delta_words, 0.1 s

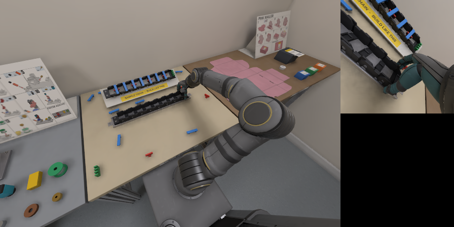R 71 495 544, 0 100 0, -45 0 89, 64, tips 13 1 105, 18 78 105, 3 77 105. Base. Head -27 52. Camera 1376, 0 78 62, 100 0 0

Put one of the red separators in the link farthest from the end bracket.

R left 1 up 15 open 1t500500500i500500500m500500500 B500500500
